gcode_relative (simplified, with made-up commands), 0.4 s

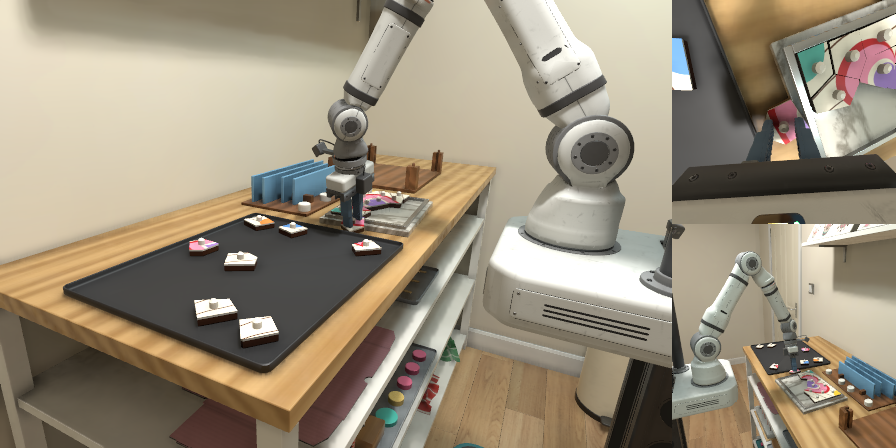R 480 7 914, 2 -26 -96, -19 -95 26, 26. Base. Camera 107 847 1200, 42 -85 -31, -89 -45 4

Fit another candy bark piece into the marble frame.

G91 G1 X0.0 Y0.0 Z0.0 A-0.2 B0.0 C0.0 S0.1
